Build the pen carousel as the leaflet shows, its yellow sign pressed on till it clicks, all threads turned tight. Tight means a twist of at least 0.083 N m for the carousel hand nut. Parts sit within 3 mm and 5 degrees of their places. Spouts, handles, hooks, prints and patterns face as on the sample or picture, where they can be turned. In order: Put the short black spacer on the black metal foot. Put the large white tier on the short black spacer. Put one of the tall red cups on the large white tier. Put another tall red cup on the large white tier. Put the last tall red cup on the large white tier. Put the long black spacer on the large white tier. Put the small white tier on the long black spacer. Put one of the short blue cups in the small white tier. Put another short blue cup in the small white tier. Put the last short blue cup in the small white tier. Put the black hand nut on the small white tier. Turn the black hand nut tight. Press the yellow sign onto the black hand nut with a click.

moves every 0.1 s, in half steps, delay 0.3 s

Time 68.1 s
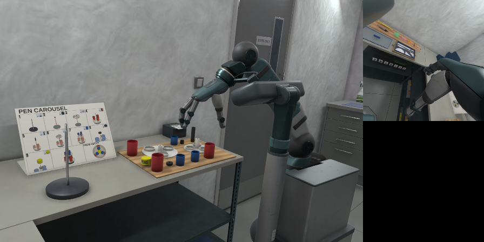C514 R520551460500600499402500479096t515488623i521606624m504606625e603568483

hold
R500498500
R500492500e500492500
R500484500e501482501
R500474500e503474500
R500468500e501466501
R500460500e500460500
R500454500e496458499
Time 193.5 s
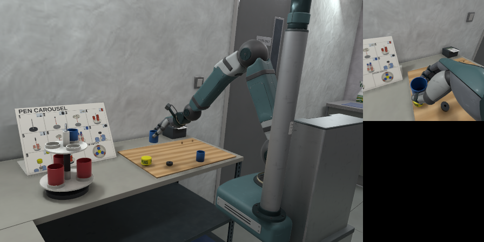C514 R475594577430571497496500600038t515516625i521569625m504568626e561499504

R405460453500484500500
R407462452500484500500
R407464452500484500500
R407464449500484500500
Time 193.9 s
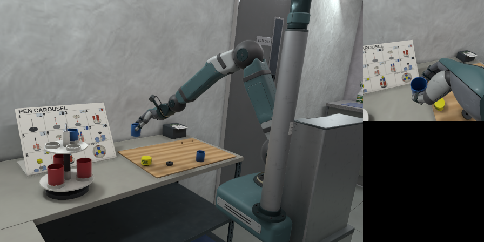C514 R455585568430571488484500599038t515516625i521569625m504568626e556500502

R408468448500484503500
R408470445500486503500
R409472444500486500500
R409474441500486500500
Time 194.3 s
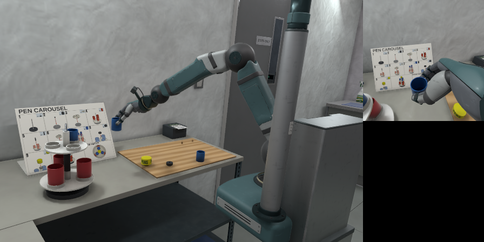C514 R435577558433571480472500596038t515516625i521569625m504568626e549503501

R411478439501486501500
R411480436500486503500
R411482434499486501500
R414486434500486500500
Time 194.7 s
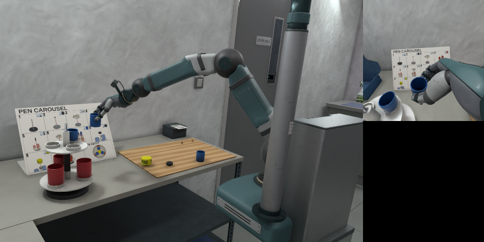C514 R416571546435571473462500592038t515516625i521569625m504568626e540508500

R417490431501486501500
R417492428500486503500
R419496425499488501500
R426504427499488501500
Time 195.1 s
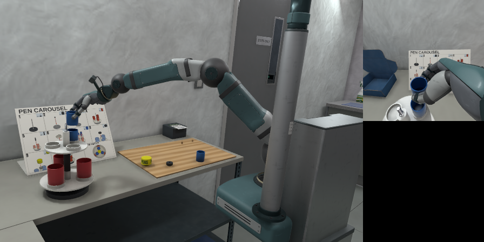C514 R397567532439571466452500588038t515516625i521569625m504568626e528517498

R455522435500490503500
R489540449500492503500
R525544477499498501500
R548540506500502500500
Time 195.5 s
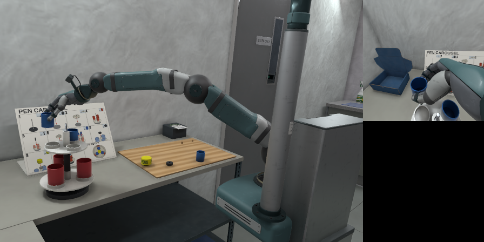C514 R380567516442571460444501583038t515516625i521569625m504568626e515532495

R548530517500504500500
R537520514
R518512507
hold
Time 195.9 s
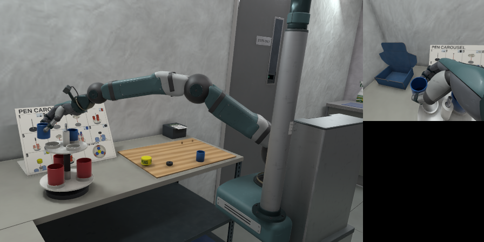C514 R383576510442571459442500582038t515516625i521569625m504568626e518528493

R501500501
hold
hold
R500502503501498499500
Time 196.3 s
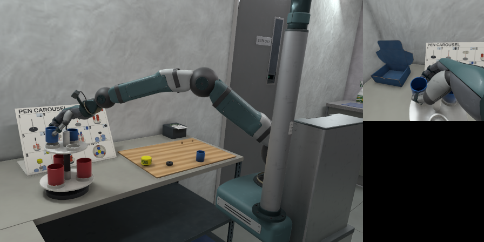C514 R388579512442571460443500582038t515516625i521569625m504568626e521524493

R497508506504498496500
R497510506t499512498m500495498
R499510504503498497500
R500510503
R501510501
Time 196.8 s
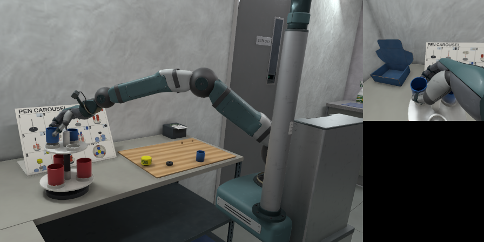C514 R388579513443572460442500582038t515516625i521569625m504568626e520524493

R504508501
R504506501
R500504500
R494506497
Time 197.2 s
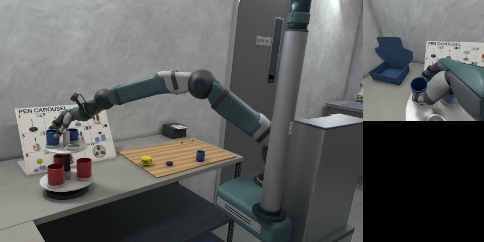C514 R387582514444573461442499581038t514516624i521569625m504568626e519525494

R496510499
R503510500t501512498i499493498
R508508497
R510508493500500500500
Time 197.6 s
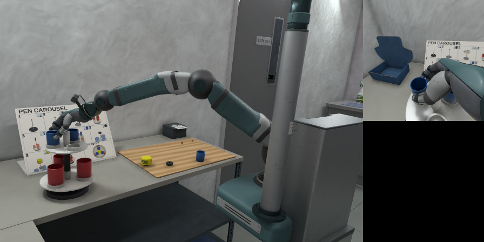C514 R387583513444573461442499581038t515516624i522569625m504568626e519526494

R510510490
R508510489
hold
R501500499500500500500
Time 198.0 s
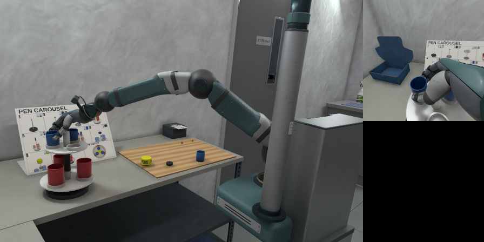C514 R388583513444573461442499581038t516517624i521570625m504569625e520525493

hold
hold
Rt500506499i500496499m500497499
R501500499t499500500i500499500m500499500
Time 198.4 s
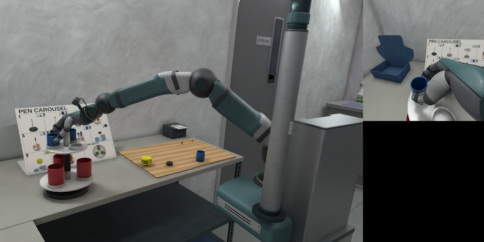C514 R389585511444573460441499581038t516516624i521569625m504568626e520524493

Rt500498500i500502500m500502500
Rt500496500i500505500m500505500
Rt500491500i500514500m500515500
Rt500486500i500519500m500521500
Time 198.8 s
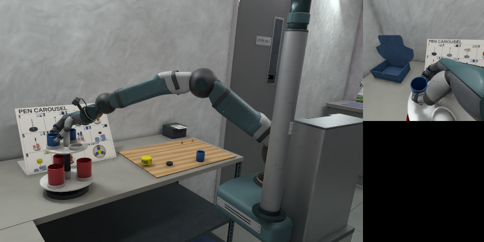C514 R389585511444573460441499581039t516515624i521569625m504568626e520524493

Rt500492500m500516499
Rt500497500
Rm500502500
hold
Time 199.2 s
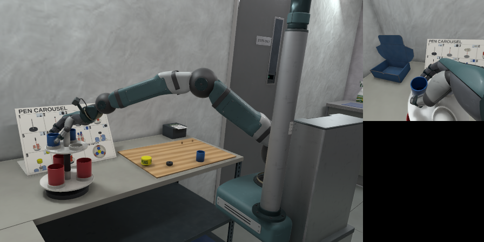C514 R389585511444573460441499581062t515506624i521583625m504583626e520524493

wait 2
R501480501
R504460504
R520446511500502500500
R540444523500504500500
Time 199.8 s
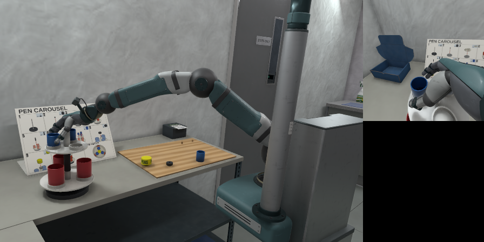C514 R389585511444573460441499581073t515503624i521590625m504591626e520524493

R564456538499508501500
R582472551499512501500
R589488555500512500500
R592498555500512500500
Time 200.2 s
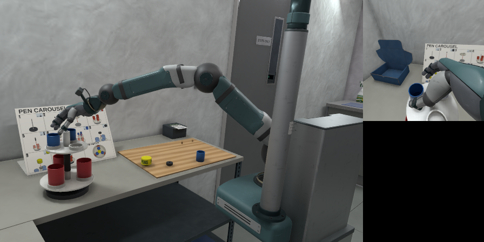C514 R393575514444573461443499582073t515503624i521590625m504591626e525518493

R592506555500514500500
R592510558500514500500
R592514558500516500500
R592518558497516500500
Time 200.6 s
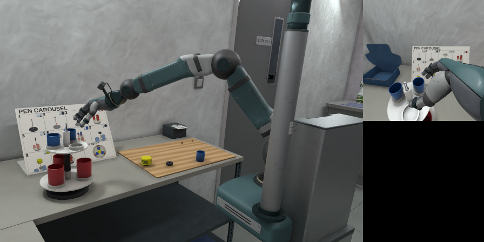C514 R411571525439572466450499587073t515503624i521590625m504591626e539507494

R593520556499516499500
R592520558500516500500
R591522556500518500500
R591524556500518500500
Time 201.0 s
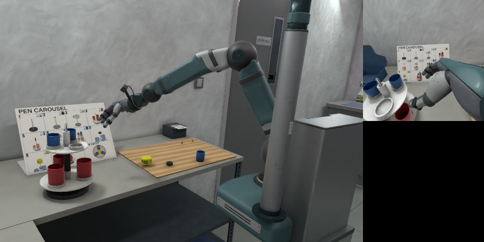C514 R431574537435571472460499592073t515503624i521590625m504591626e551500494

R591524556500518500500
R591524556499520501500
R591524556499520501500
R592524555500520500500
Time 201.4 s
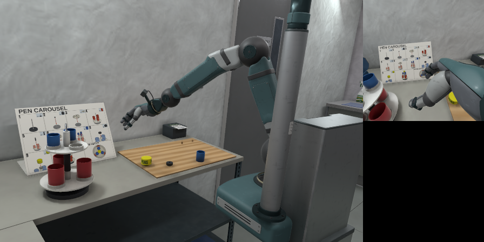C514 R450579549432570481472499596073t515503624i521590625m504591626e560497494

R593524556500520500500
R592524558500522500500
R592524558500522500500
R591526556500522500500
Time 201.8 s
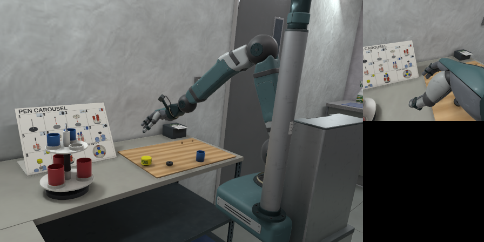C514 R469584561429570490486500599073t515503624i521590625m504591626e567495495

R592526555501524501500
R593528556501524501500
R593528556500524500500
R591530556500524500500
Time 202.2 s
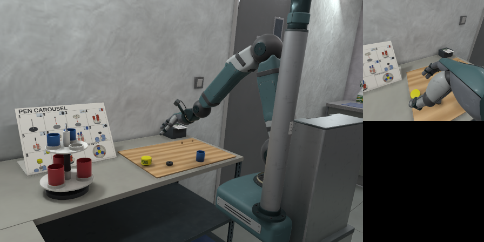C514 R488589573428569502503500600073t515503624i521590625m504591626e571494496

R591532556500524500500
R591532556500524500500
R592536555500524500500
R591538554501524501500
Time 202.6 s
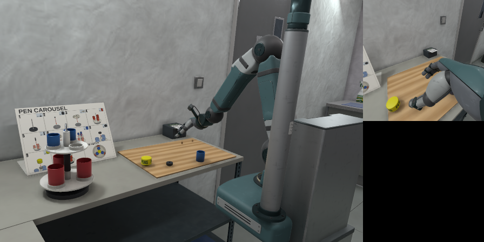C514 R507595584428568514520500598073t515503624i521590625m504591626e573495500

R586544552501522501500
R582546548500520500500
R571550542500518500500
R557552534501514501500
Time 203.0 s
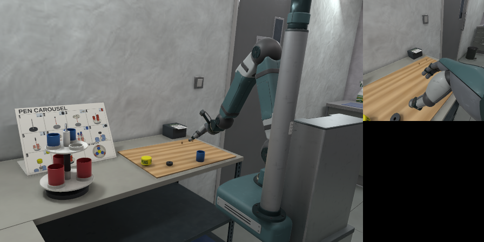C514 R526602596431567527536500593073t515503624i521590625m504591626e574497508

R535548521500508500500
R517540508500504500500
R507524501
hold
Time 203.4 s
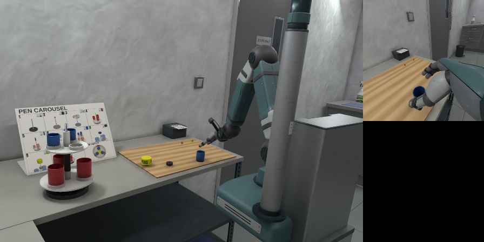C514 R540613605434567535548500588073t515503624i521590625m504591626e574503520

hold
hold
R493514504500498500500t500506500i500494500m500495500
R484528510
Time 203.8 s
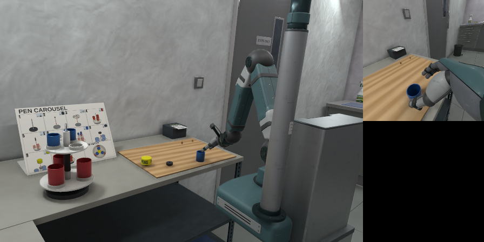C514 R542618606435567537549500587073t515503624i521590625m504591626e574506525

R480534511500496500500t500505500i500494500m500495500
R482534510t500505500i500494500m500495500
R483528508500496500500t500505500i500495500m500495500
R486524508t500505500i500495500m500495500
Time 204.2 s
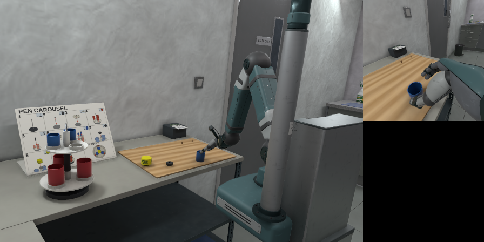C514 R540622608435567536548500588064t515508624i521585625m504587626e572508528

R493514504t500504500i500495500m500495500
Rt500504500i500495500m500495500
Rt500504500i500495500m500494500
Rt500504500i500495500m500494500
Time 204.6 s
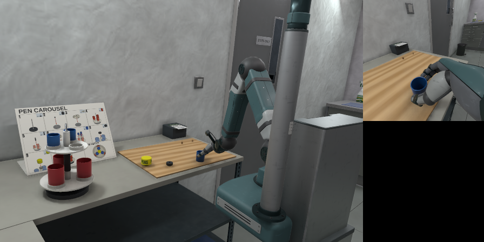C514 R537628609434567534546500589052t516513624i521579625m504581626e570513533

Rt500504500i500496500m500494500
Rt499500500i500499500m500494500
Rt500499500i500501500m500494500
Rt500504499i500498499m500499499
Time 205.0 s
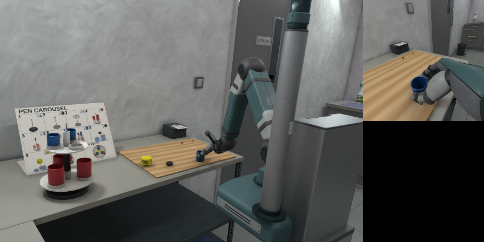C514 R537628609434567534546500589041t515517624i521573625m504573626e569513534

Rt501510499i500495499m500499499
R500498500t500509499i500496500m500500499
R500486500t500506499i500498500
R497472500i500496499m500498499
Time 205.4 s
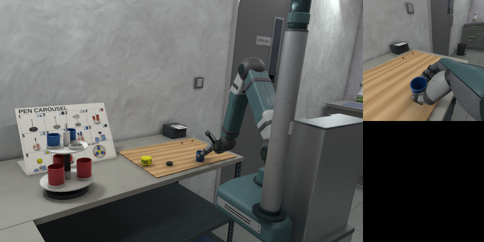C514 R537628609434567534546500589040t515517624i521572625m504571626e569513534

R489458492500496500500t500506499i500495499m500497499
R476448482500494500500t500507499
R458442466500490500500t501508499m500497499
R441442455500484500500i500495499
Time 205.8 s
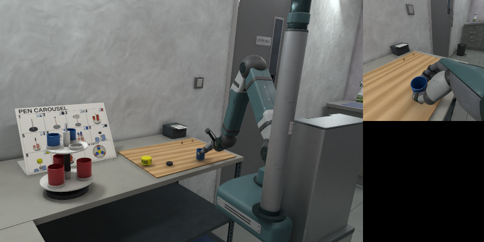C514 R536624609434567534546500589039t515518624i521572625m504572625e570511532

R428446448500482500500
R421452443500480500500t501509499m500496499
R418456441500478500500t501510499i499494499
R417460439500478500500t501511499
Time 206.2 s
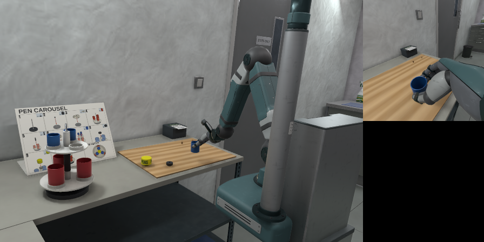C514 R526612601431567528538500592039t515518624i521572625m504571625e570504520

R415462438500478500500
R412464438500478500500i500493499
R411466436499476501500
R412468435499476501500
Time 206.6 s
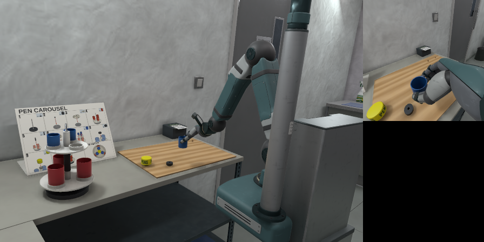C514 R510603589428567518523500597038t516518624i521572625m504571625e569498509

R412468435500476500500
R412470435500476500500
R412470435499478501500
R412472435499478501500
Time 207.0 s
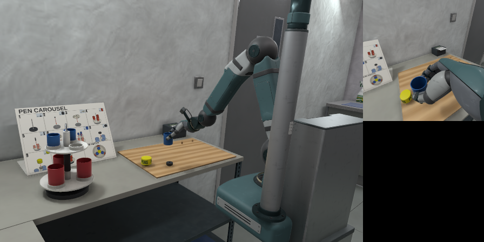C514 R492596575426567505507500600038t516518624i521572625m504571625e568496501

R411472434500478500500
R412474435500478500500
R411474434500478503500
R411474434500480503500
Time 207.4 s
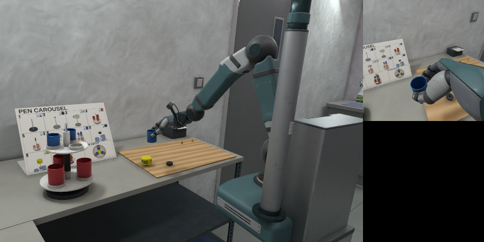C514 R474590561426567493490500600038t516518624i521572625m504571625e566495496

R412474435500480500500
R414476434500480500500
R412478432499482501500
R411480434499482501500
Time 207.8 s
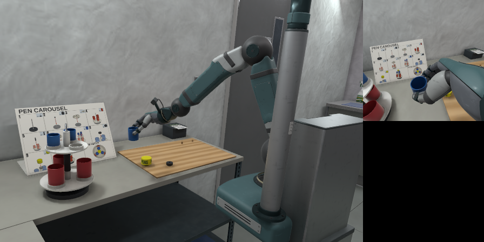C514 R455584547428567482475500597038t516518624i521572625m504571625e562496494

R412480435500482500500
R414482434500482500500
R415486432499484501500
R417490436499486501500
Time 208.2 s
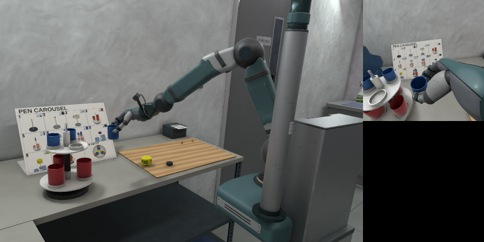C514 R437580533431567472462500593038t516518624i521572625m504571625e555498493

R426496443501488501500
R438504452501490501500
R452508463499492501500
R467510473499494501500
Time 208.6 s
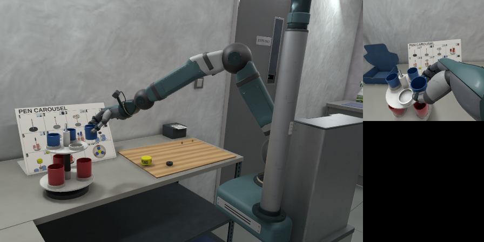C514 R419577520435567464452500588038t516518624i521572625m504571625e545503492

R483508486
hold
hold
R503498500500500500500
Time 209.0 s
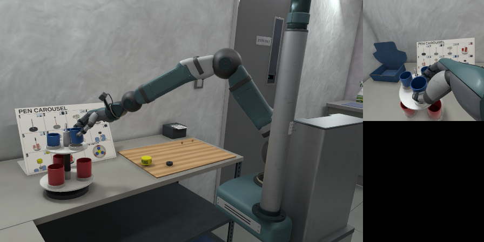C514 R410579512437567461447500585038t516518624i521572625m504571625e538507491

R501500501
R503508503497502503500
R506516503496504507500
R504516501496504507500
R503512500t500510498
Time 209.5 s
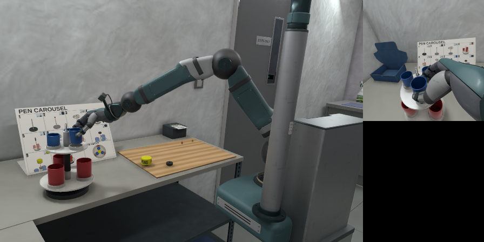C514 R409579512437567461447500585038t516518624i521572625m504571625e537508491

R503508500
R504506499
R500506500
R494506503
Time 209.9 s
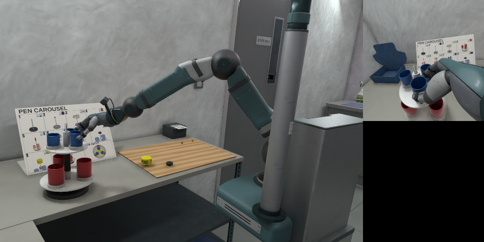C514 R410582512433563461449500586038t515518624i521572625m504571625e536508491

R496508501
R501508501
R506506506
R506502511500502500500
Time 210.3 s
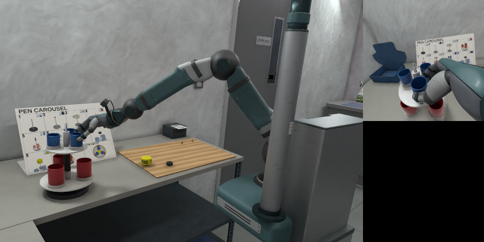C514 R410583513433563461449500586038t515518624i521572625m504571625e536509491

R507500518
R507498524500504500500
R503498525500504500500
R500500525500504500500
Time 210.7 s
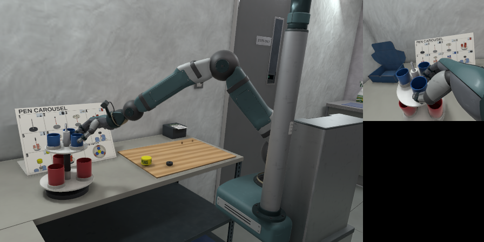C514 R410584514433563461450500587038t515518624i521572625m504571625e536509492

R499502518
R499502513500502500500
hold
hold
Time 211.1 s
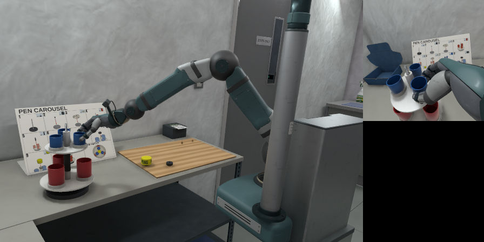C514 R411584519432564463452500588038t515518624i521572625m504571625e536509493

R500500503
hold
hold
hold
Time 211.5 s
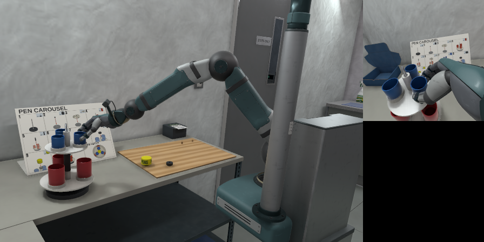C514 R411585520432564464453500588038t515518624i521572625m504571625e535510494

hold
hold
Rt500505500i500496500m500498500
Rt499500500i500499500m500499500
Rt500498500i500502500m500502500
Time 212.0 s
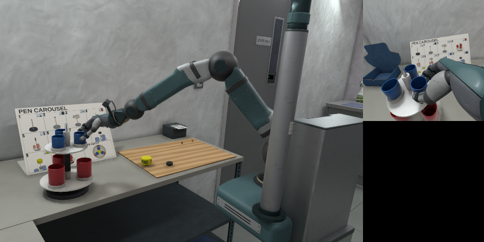C514 R411585521432564464453500588038t515518624i521572625m504571625e535510494

Rt500496500i500505500m500505500
Rt500494500i500508500m500509500
Rt500496500
Rt500499500
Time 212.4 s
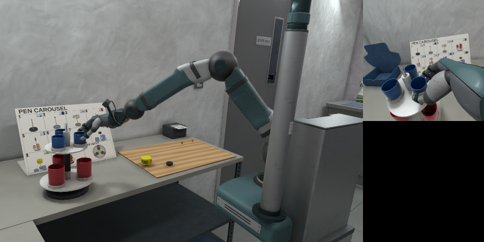C514 R411585521432564464453500588042t515516624i521573626m504572625e535510494

hold
hold
Rt500501500
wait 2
R516492510500502500500
R534486520501504499500
R552484530501506496500
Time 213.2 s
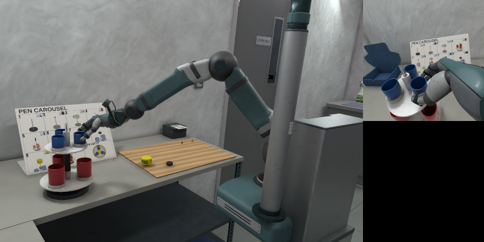C514 R411585521432564464453500588053t515513624i521580626m504581626e535510494

R564488538501506493500
R575498549504508490500
R581506558506508486500
R583512564508506483500
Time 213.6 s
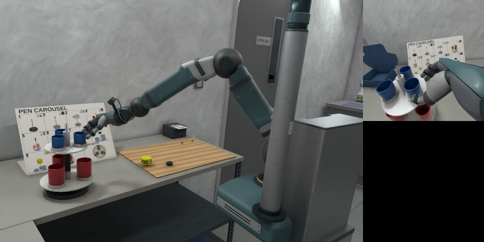C514 R417582524432565466455500589052t515513624i521580626m504581626e540506494

R582516565508504480500
R582522565508504477500
R579524565510502476500
R578528566510500476500
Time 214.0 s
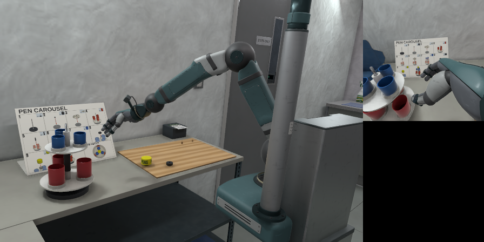C514 R434584536436572472460500592052t515513624i521580626m504581626e549501495

R578530566510498476500
R578532566511496475500
R578532569511494475500
R576534568511492475500
